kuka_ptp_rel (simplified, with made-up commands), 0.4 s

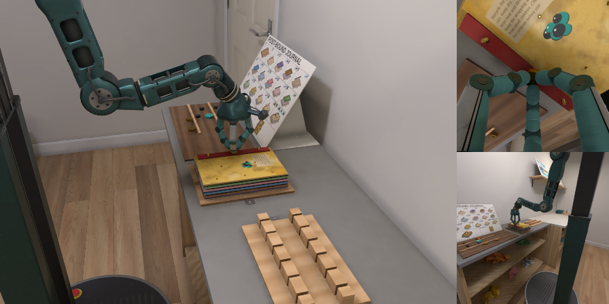R joints -1 5 99 8 -64 169, 473 23 81, 0 1 -100, -98 -21 0, 10, tips 0 -13 149, 11 6 149, -12 7 150. Torso joints 785. Base. Camera 212 -948 630, 21 84 -49, 97 -25 0

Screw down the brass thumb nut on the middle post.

PTP_REL {A1 0.28, A2 -0.17, A3 1.29, A4 1.02, A5 -1.20, A6 -1.05}
GRIP(16.8)
SET_thumb({thumb_x 0.0, thumb_y 1.5, thumb_z -1.9})
SET_middle({middle_x 1.1, middle_y -0.1, middle_z -1.0})
